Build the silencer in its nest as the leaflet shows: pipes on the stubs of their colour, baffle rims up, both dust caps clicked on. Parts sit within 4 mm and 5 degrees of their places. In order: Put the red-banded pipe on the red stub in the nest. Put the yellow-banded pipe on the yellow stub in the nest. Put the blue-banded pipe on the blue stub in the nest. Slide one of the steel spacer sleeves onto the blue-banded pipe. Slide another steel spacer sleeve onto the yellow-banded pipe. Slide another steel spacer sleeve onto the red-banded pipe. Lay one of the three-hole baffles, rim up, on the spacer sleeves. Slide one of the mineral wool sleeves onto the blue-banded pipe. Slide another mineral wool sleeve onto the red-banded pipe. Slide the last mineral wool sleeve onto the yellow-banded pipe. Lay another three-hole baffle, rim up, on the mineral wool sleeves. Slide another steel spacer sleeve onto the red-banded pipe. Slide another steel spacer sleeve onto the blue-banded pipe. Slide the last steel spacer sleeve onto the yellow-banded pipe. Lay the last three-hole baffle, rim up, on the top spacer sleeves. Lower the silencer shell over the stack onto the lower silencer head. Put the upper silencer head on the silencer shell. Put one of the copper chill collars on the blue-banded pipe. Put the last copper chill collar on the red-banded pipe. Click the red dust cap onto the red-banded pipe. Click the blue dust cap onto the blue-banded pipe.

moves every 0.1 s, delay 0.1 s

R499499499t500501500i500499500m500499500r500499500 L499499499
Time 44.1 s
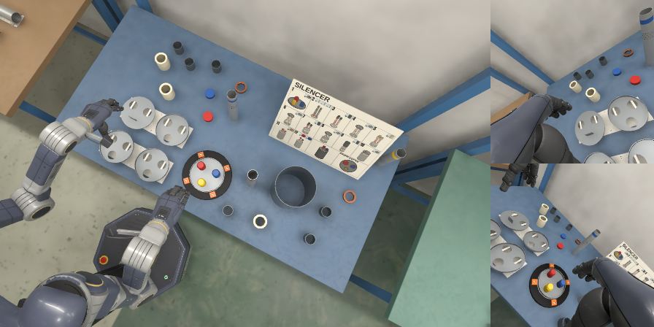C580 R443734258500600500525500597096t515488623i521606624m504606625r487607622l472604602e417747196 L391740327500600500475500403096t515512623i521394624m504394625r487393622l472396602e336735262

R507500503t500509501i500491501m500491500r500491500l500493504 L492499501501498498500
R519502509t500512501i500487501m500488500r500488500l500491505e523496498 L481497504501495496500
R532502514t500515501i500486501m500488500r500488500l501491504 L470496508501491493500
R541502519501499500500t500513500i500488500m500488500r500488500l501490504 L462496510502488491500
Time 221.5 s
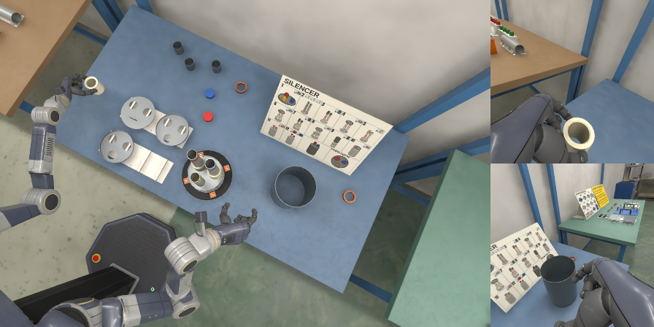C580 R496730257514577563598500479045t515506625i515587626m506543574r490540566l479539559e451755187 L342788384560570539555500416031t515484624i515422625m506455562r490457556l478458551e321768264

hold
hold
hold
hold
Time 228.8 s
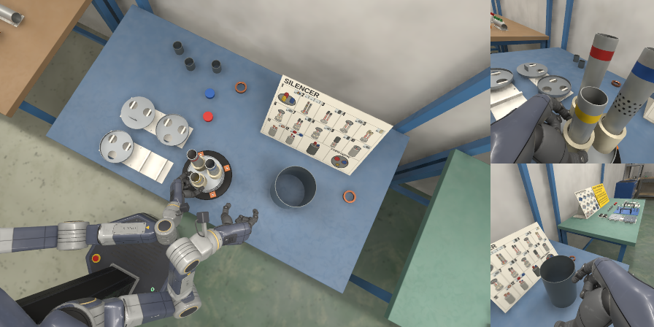C580 R497730257513577563598500479045t515506625i515587626m506543574r490540566l479539559e451755187 L455786285562569539553500415031t515485624i515422625m506455562r490457556l478458551e360753236

Lt500503500i500498500
Lt500503500i500497500
Lt500507500i500493500m500501503r500501502l500501501
Lt500507500i500493500m500501506r500503503l501502505
Lr500502506l500501503
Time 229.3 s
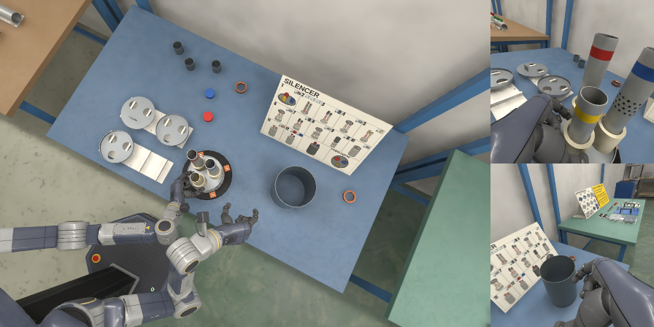C580 R497730257513577563598500479045t515506625i515587626m506543574r490540566l479539559e451755187 L455786285562569539553500415038t515489624i515417626m506455563r490458556l478458551e360753236

Lm500500506r500501504l501502505
Lm500500506r500500503l500500503
Lr500500502
Lr500500502l500500502
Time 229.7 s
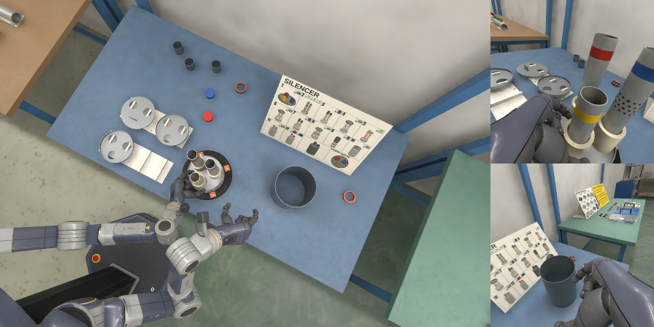C580 R497730257513577563598500479045t515506625i515587626m506543574r490540566l479539559e451755187 L455786284562569539553500415045t515495624i515412626m506456571r490460562l478460557e360753236

Lm500500501r500500502
Lr500500502
Lr500500502l501500501
R493498503500498500500t500496500i500505500 L493496496t500504500i500495500
R482497509499495500500 L483489490l501501501
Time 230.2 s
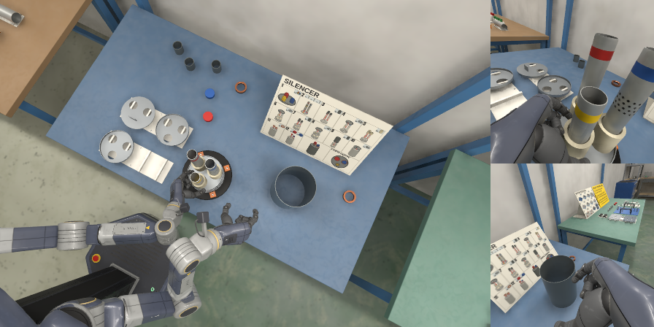C580 R497730257513577563598500480045t515506625i515588626m506543574r490540566l479539559e451755187 L454785284562569539553500415046t515495624i515412626m506456574r490460565l479460559e360753236

R472496519499492499500 L475481485
R465495528498490499500 L473472483
R462495533498488499500e505492518 L471466490500502500500
R461494534498487499500e506490519 L470463502500506501500
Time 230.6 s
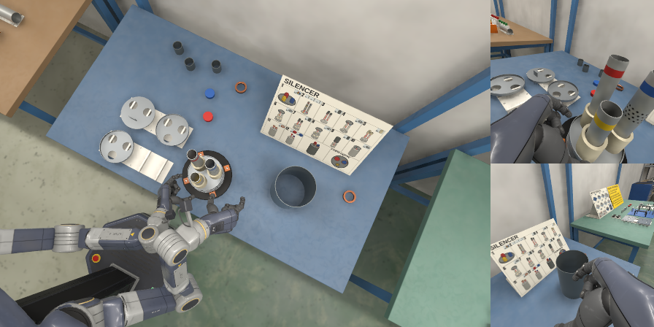C580 R484729267505578562600499493051t515502625i515592626m506543574r490540566l479539559e452754192 L444775278562569538553499415051t515498624i515408626m506456574r490460566l479461560e352760234

R460495533498488500500e505490521 L466468514500510503500
R458495532498488500500 L460478524501514504500
R457496529499489499500 L457488528501517504500
R455497526499489499500 L456495529501518504500
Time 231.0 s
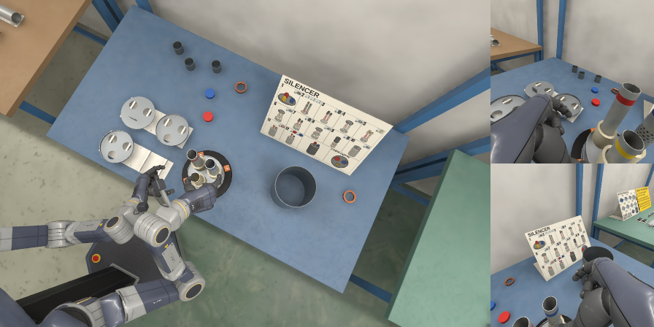C580 R467727282495580560599498511051t515502625i515592626m506543574r490540566l479539559e454750201 L428764285565572527537502407052t515498624i515407626m506456574r490460566l479461560e340768236

R453498524498488500500e497492523 L457501529501518504500
R453499522498489500500e497491523 L457506529501518504500
R453503520498489499500e493495522 L458509530501518504500
R452508517499489499500e490500518 L459511531500517504500
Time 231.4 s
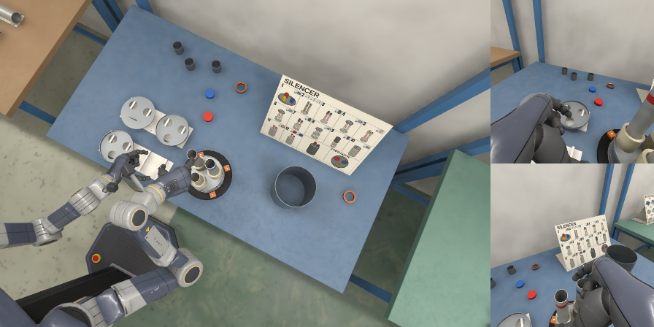C580 R446727292486582555596498528051t515502625i515592626m506543574r490540566l479539559e452747212 L409766298565576509509504400052t515498624i515407626m506456574r490460566l479461560e323775238

R455516513499490500500 L460512531500517504500
R459527510499491500500 L460512531501518504500
R463535507499491500500 L459512530501518504500
R466538505499492500500e485521489 L457513527501518505500
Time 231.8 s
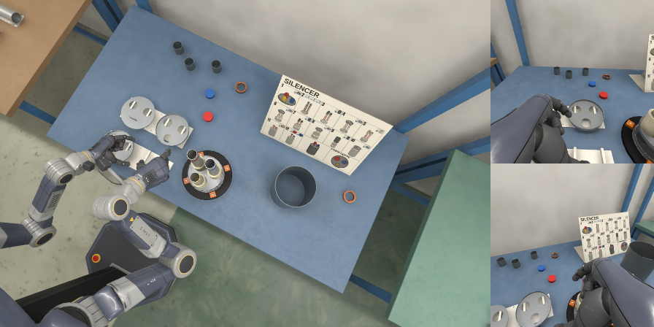C580 R426737298478583551591498542051t515502625i515592626m506543574r490540566l479539559e447750217 L391771312560580493482504402052t515498624i515407626m506456574r490460566l479461560e315776239

R467539504499492499500e486519487 L457513525501518505500
R468540503499492499500e484519485 L458515525501518504500
R468541502498492500500e483519485 L459519525500517504500
R468541503498492500500e484517486 L462524525500516504500
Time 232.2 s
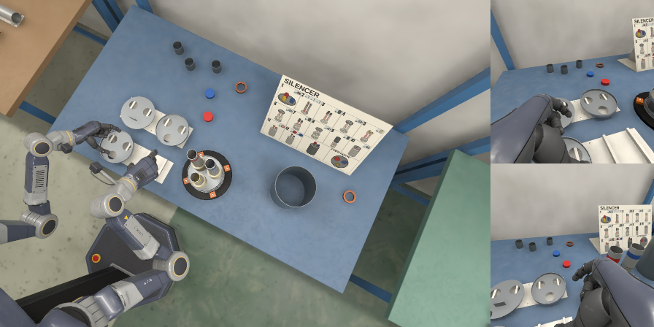C580 R412755300473584546585498553051t515502625i515592626m506543574r490540566l479539559e440759212 L372778324551583478456503410052t515498624i515407626m506456574r490460566l479461560e316775245

R468540505499492500500e485514488 L465528523501515503500
R469540507499492500500e487511492 L467529521501514503500
R470540510499493500500e488508496 L473526517501512503500
R470540512499493500500e490505501 L480519513501509503500
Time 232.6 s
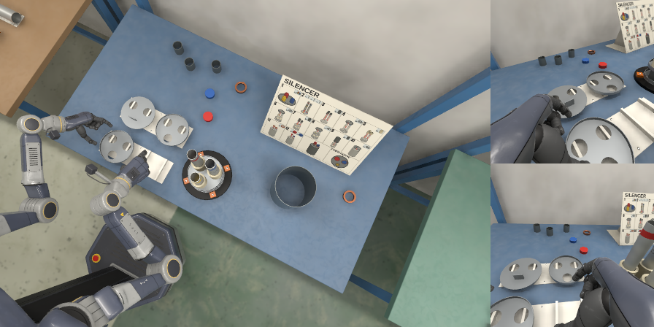C580 R397773303468586540577499563051t515502625i515592626m506543574r490540566l479539559e433765207 L357791334541585468437501422052t515498624i515407626m506456574r490460566l479461560e317772257

R471539512499492499500e492503504 L488511508501505502500
R473537511499493499500e492501506 L495504502
R477531510500494500500e494500507
R483523507500496500500 L500499498500500501500
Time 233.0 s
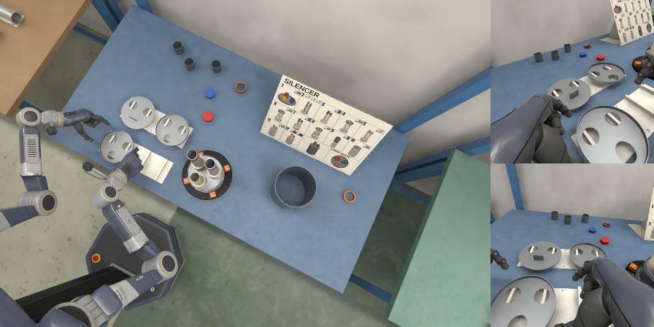C580 R384791309464587535570500571051t515502625i515592626m506543574r490540566l479539559e428767208 L352795337537586466432500426052t515498624i515407626m506456574r490460566l479461560e317770262

R491513504500498500500
R497504502
hold
hold
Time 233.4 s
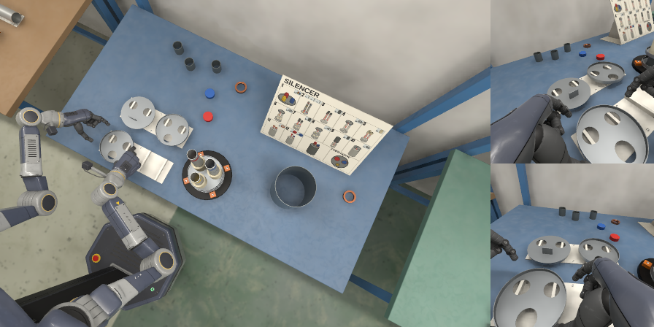C580 R381796311463587534568500574051t515502625i515592626m506543574r490540566l479539559e427767210 L352795337536587466432499427052t515498624i515407626m506456574r490460566l479461560e317770262

hold
hold
L501500499
R501499498 L502501499
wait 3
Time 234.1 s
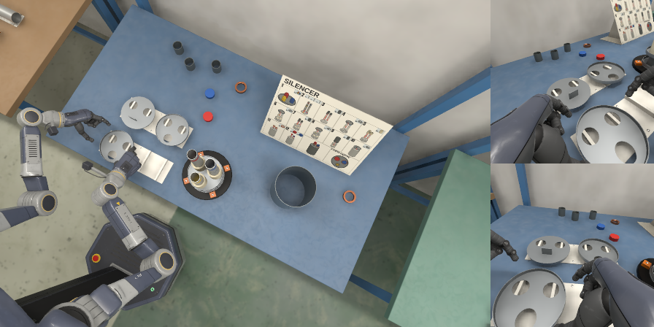C580 R381796310463587534568500573051t515502625i515592626m506543574r490540566l479539559e427767210 L353796337536587466432500426052t515498624i515407626m506456574r490460566l479461560e317770262

R499508500500499500500 L500508498
R498517501 L501516497
R498519501 L501519497
R498518500 L501518498
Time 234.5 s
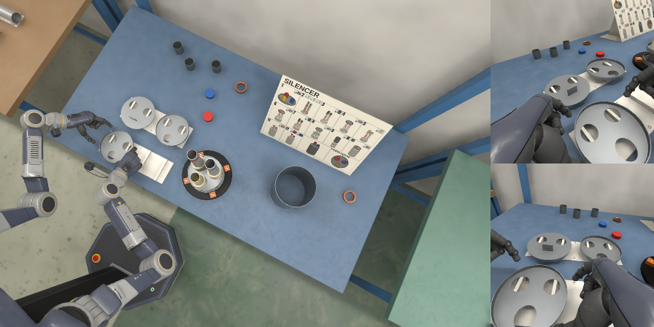C580 R381801311463587533567500574051t515502625i515592626m506543574r490540566l479539559e426768209 L353800336536587466432499427052t515498624i515407626m506456574r490460566l479461560e316771261

R499515500 L500515499
R500511499 L500511499
R499506500e501498503 L501505498
R497501502 L503501496
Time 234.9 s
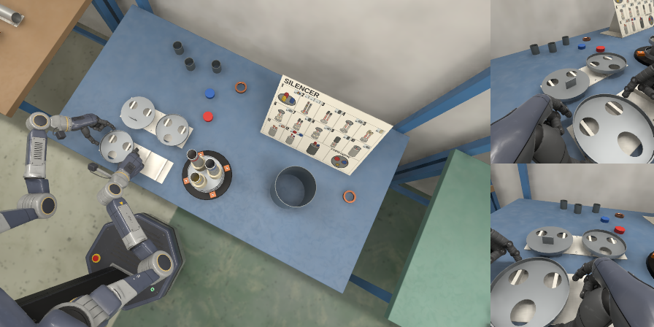C580 R380807311463587533567500574051t515502625i515592626m506543574r490540566l479539559e424769208 L353807336536587466432499427052t515498624i515407626m506456574r490460566l479461560e316771260

R496499503 L505499496
R496499503 L505499495
R496499503 L504499495
R496499502 L504499495
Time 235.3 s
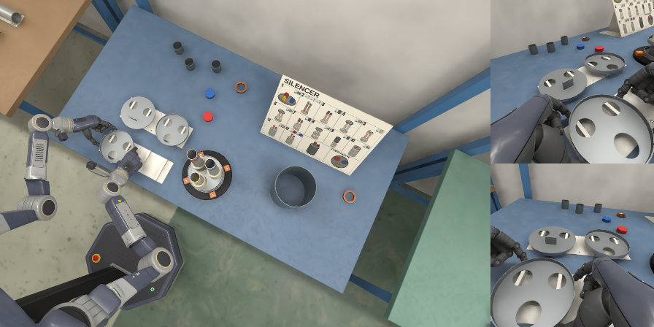C580 R378807313463587533567500574052t514501624i515592626m506543574r490540566l479539559e425768211 L355807334536587466432500426052t514499624i514407625m506456574r490460566l479461560e316772258

R496499502 L504499495i501501500
L504500495
Rt504501500 L503500496t504499500i502503500
Rt504505501i501495501 Li503503501
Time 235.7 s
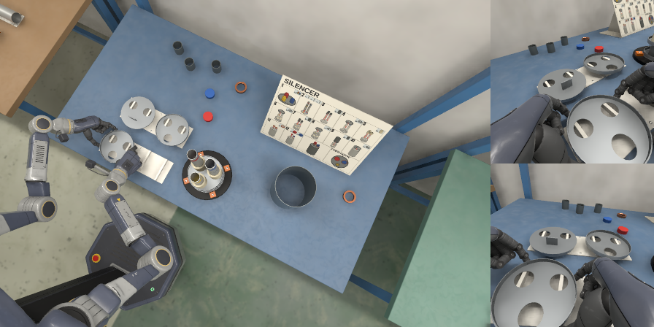C580 R378807314463587533567500574054t512500624i514594625m506543574r490540566l479539559e424767212 L355807334536587466433500426054t512500624i513406625m506456574r490460566l479461560e316772257

Rt503511501i501489501m500500497r500500497l500500498 Lt505498501i503504501
Rt504516501i502485501 Lt506498501
R497498500t504516501i502485501m500500497r500500497l501500497 L503498496t506497501i503505501
R498487500m500500497r500500497 L503487496t506497501
R501474499t505513501i502488501m500500497r500500497l501501498 L506475495t507497501
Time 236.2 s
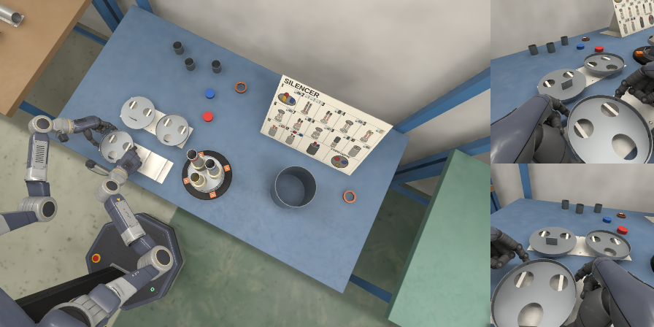C580 R378807314464587533568500574052t511501624i514592625m506544571r490540563l479539557e424767212 L355806334536587467433500426054t513500624i514406625m506456574r490460566l479461560e316772257

R512466496t506512501i502490501m500500497r500500497l500500498e511496500 L517467492t507496501i504505501e509498501
R523462492t506511501m500500497r500500497l500500498e516496494 L529463489
R530462490t507511501m500500497l500500498e517496490 L536462486t502495501i501507501
R532463490t507512501i502489501m500500497r500501497l500501498e517495490 L538463485t501490501i500512501m500500498r500499498l500500498
